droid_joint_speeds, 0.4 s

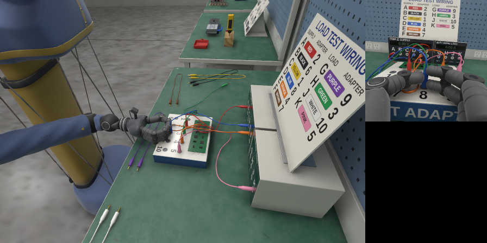R joints -12 43 -56 115 71 -6 110, 549 -308 871, 99 -15 -1, -15 -99 1, 3, tips 0 -15 159, 15 9 160, -15 11 161. Torso joints 852. Base. Camera 640 -906 1416, -5 76 -65, 100 2 -5

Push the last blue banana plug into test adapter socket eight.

[0.00, 0.00, 0.00, 0.00, 0.00, 0.00, 0.00, 0.88, 0.000, -0.018, 0.000, 0.000, 0.022, 0.000, 0.000, 0.021, 0.000, 0.000, 0.000, 0.000, 0.000]
